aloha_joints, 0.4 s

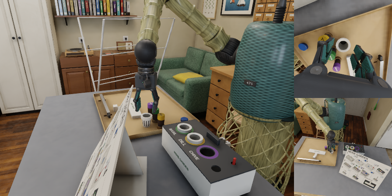R joints 136 26 34 104 -51 -57 4, 733 -156 957, -1 1 -100, 65 -76 -1, 60. Torso joints 566. Base. Camera 1183 454 1317, -55 -74 -39, -80 60 0
[2.366, 0.461, 0.597, 1.821, -0.884, -0.993, 0.073, 0.54, 0.566, 0.000, 0.000, 0.000]

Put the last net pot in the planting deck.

[2.354, 0.442, 0.583, 1.822, -0.898, -0.964, 0.094, 0.54, 0.566, 0.000, 0.000, 0.000]
